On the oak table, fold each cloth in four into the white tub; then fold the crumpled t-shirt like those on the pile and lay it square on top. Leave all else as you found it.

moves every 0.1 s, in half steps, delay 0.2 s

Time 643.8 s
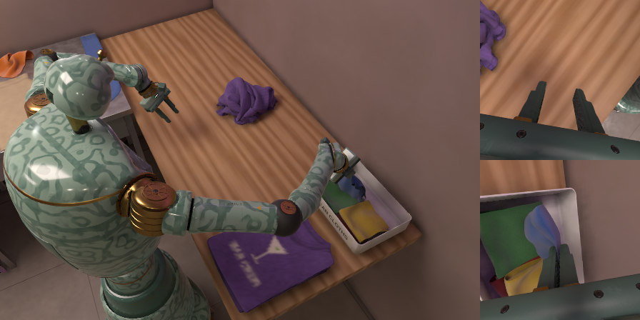C550 R586764454549581532568441544003e521706377 L426761526551585489444523421040e329695527

R532492517505500493500
R533498519502500494500
R535498517502500494500
R533498516505500493500
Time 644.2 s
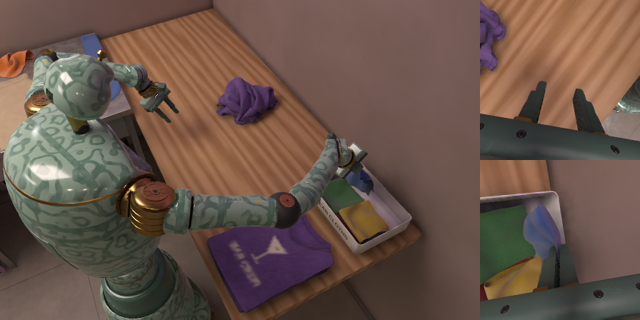C550 R594760458553577535565437542003e520705382 L426761526551585489444523421040e329695527

R531500515505500493500
R522508510
R509518504
R502524501
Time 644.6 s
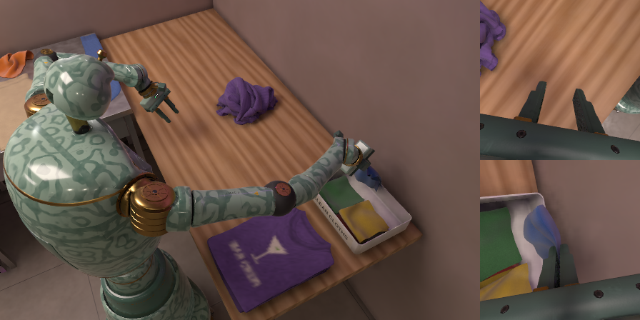C550 R600760462555575537563434541003e519706391 L426761526551585489444523421040e329695527

R503522500
R502512501
hold
hold
